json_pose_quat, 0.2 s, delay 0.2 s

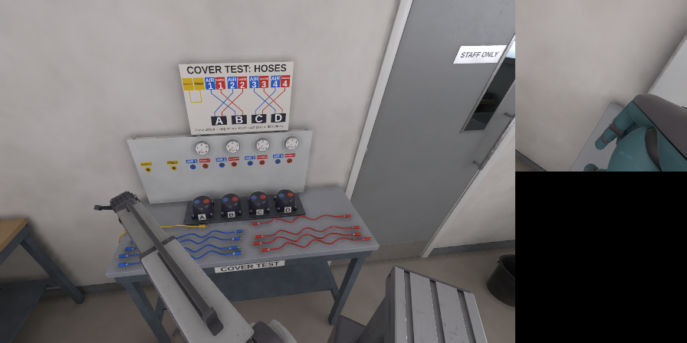R 838 -297 934, 27 20 -94, 61 -79 1, 6, tips 15 30 122, 15 66 123, 6 36 86, -8 31 78, -18 32 70. Base. Head -64 35. Camera -8 91 1696, 35 -74 -58, -90 -43 0
{"arm": {"position": [0.838, -0.297, 0.934], "rotation": [0.051, -0.932, -0.318, -0.163], "gripper": 0.006, "thumb": [0.015, 0.030, 0.122], "index": [0.015, 0.066, 0.123], "middle": [0.006, 0.036, 0.086], "ring": [-0.008, 0.031, 0.078], "little": [-0.018, 0.032, 0.070]}, "base": [0.000, 0.000, 0.000], "head": [-1.123, 0.615]}

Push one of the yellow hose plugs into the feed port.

{"arm": {"position": [0.847, -0.290, 0.904], "gripper": 0.007, "thumb": [0.015, 0.029, 0.122], "little": [-0.017, 0.032, 0.070]}}
